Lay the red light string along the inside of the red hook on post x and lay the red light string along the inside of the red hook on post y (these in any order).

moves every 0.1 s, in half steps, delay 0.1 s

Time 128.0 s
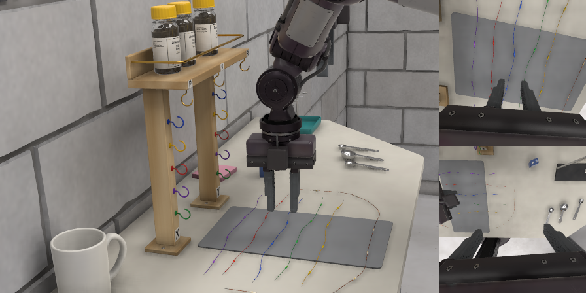C517 R547559552500600500524500597110e621473568 L521610504500600500597500475029e537503438

Re496510498
hold
hold
hold
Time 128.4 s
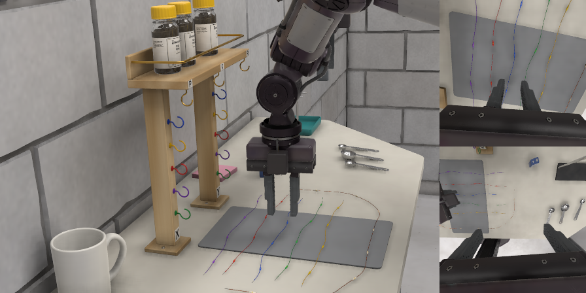C517 R548560552500600500524500597110e621476567 L521611504500600500597500475029e537505438

hold
L493508501e497518505
L482516504e494534511
L474520506e498538517
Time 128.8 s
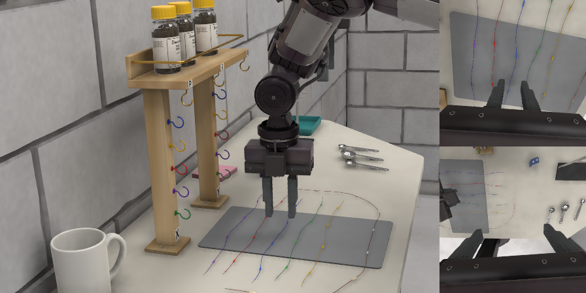C517 R548560552500600500524500597110e621476567 L520612504500600500597500475029e537507438

L470522509e501536519
L470522509500502500500e501542519
L471520507e500544516
L479518505e503534515
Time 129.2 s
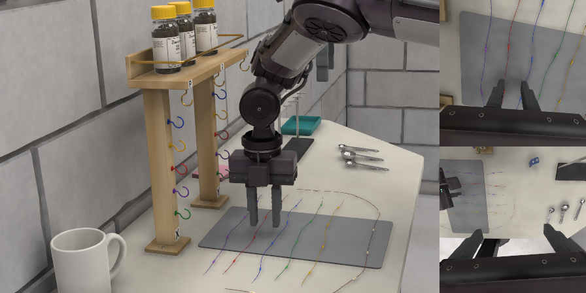C517 R548560552500600500524500597110e621476567 L513617506500600500597500474029e536515441

L487514502e504528514
R502498496 L494510499e502518508
L499510497502500501494
L501506498
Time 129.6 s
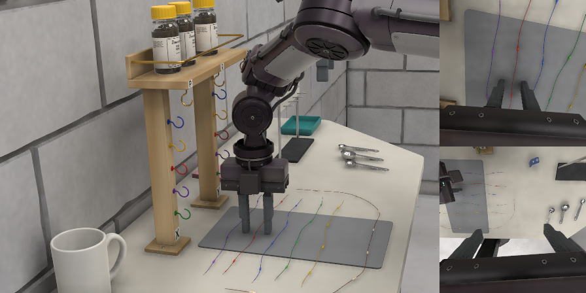C517 R548560552500600500524500597110e621476567 L510621507500600500596500474028e536520443

L502506496500500500500
hold
hold
hold
